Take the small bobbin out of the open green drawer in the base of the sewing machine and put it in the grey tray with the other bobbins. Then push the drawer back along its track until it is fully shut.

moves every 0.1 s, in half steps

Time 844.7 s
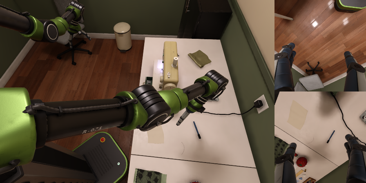C558 R560679326500600500578500563126t500425646i512574647m488574647e504593294 L387679473500600500422500437126t500575645i512426647m488426647e385604401

R497498497t500501500i500499500m500499500 L499498497
Rt500504499i500496500m500496500
Rt500510502i500482505m500482505
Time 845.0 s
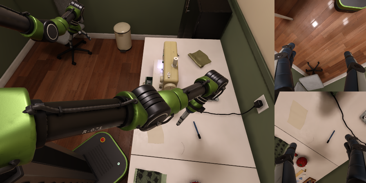C558 R560679326500600500578500563126t500427646i512572647m488572647e504593294 L387679473500600500422500437126t500575645i512426647m488426647e385604401

Rt500512502i500480505m500480505
Rt500515502i500479504m500479504
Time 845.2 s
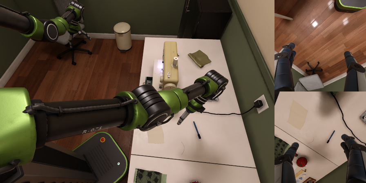C558 R560679326500600500578500563110t500434647i512561650m488561650e504593294 L386679473500600500422500437126t500575645i512426647m488426647e385604401

Rt500513501i500479502m500479502
Rt500512500i500479501m500479501
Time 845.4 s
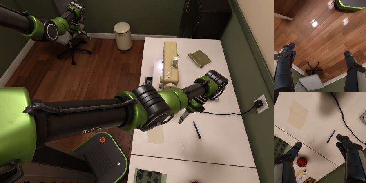C558 R560679326500600500578500563089t500442648i512549652m488549652e504593294 L386679473500600500422500437126t500575645i512426647m488426647e385604401

Rt500512499i500479500m500479500
Rt500511498i500480498m500480498
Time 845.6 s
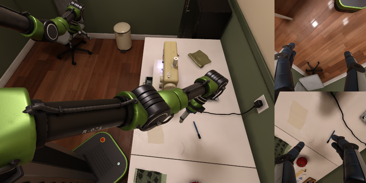C558 R560679326500600500578500563070t500449647i512536652m488536652e504593294 L386679473500600500422500437126t500575645i512426647m488426647e385604401

Rt500509498i500480497m500480497
Ri500480496m500480496
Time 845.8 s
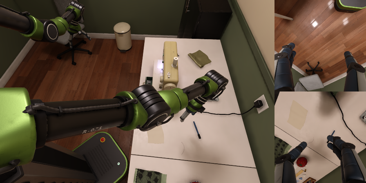C558 R560679326500600500578500563051t500456646i512524651m488524651e504593294 L386679473500600500422500437126t500575645i512426647m488426647e385604401

Ri500481494m500481494
Ri500482494m500482494
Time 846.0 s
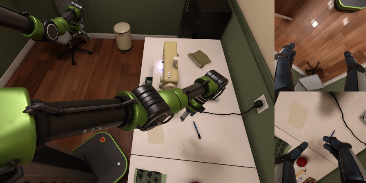C558 R560679326500600500578500563037t500458646i512512648m488512648e504593294 L386679473500600500422500437126t500575645i512426647m488426647e385604401

Ri500487494m500487494
Ri500491494m500491494
